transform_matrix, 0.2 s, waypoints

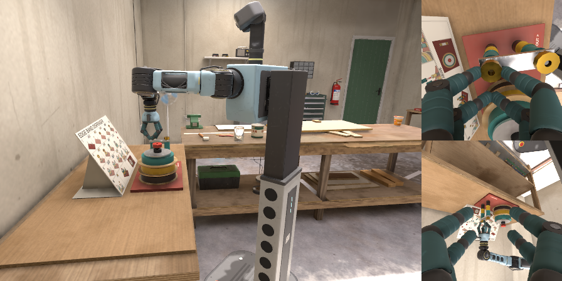R 388 -333 1166, 7 67 -74, -99 11 0, 46, tips 19 -31 131, 19 31 131, -19 30 131, -19 -31 131. L 506 206 1002, 0 -1 -100, -81 -59 1, 20, tips 19 17 130, 19 -19 131, -19 -5 126, -19 5 126. Base. Camera -480 1018 1322, 58 -77 -26, -80 -60 2
right matrix: -0.085 -0.994 0.070 0.388 -0.738 0.110 0.666 -0.333 -0.669 0.005 -0.743 1.166; gripper: 0.046; thumb: 0.019 -0.031 0.131; index: 0.019 0.031 0.131; middle: -0.019 0.030 0.131; ring: -0.019 -0.031 0.131
left matrix: 0.591 -0.807 -0.004 0.506 -0.807 -0.591 -0.006 0.206 0.003 0.007 -1.000 1.002; gripper: 0.020; thumb: 0.019 0.017 0.130; index: 0.019 -0.019 0.131; middle: -0.019 -0.005 0.126; ring: -0.019 0.005 0.126
base: 0.000 0.000 0.000

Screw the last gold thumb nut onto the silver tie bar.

right matrix: -0.093 -0.993 0.078 0.389 -0.738 0.122 0.664 -0.335 -0.669 0.004 -0.743 1.166; thumb: 0.018 -0.031 0.131; index: 0.019 0.032 0.131; middle: -0.019 0.030 0.130
left matrix: -0.359 -0.933 -0.010 0.525 -0.933 0.359 0.001 0.209 0.002 0.009 -1.000 1.001; gripper: 0.006; thumb: 0.019 -0.004 0.121; index: 0.019 0.013 0.115; middle: -0.019 0.011 0.116; ring: -0.019 -0.011 0.116
base: 0.000 0.000 -0.001
